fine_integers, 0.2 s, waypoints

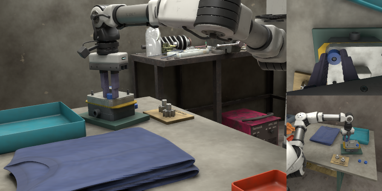R 736 -20 99, 0 0 -100, 80 -61 0, 23. Base. Camera 696 1056 328, -5 -97 -22, -100 6 -6
73551,-1967,9901,-28146,-13953,-56,2339,0,0,0

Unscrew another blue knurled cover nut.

73570,-1979,9856,-19777,-24525,-23,0,16,-33,-1
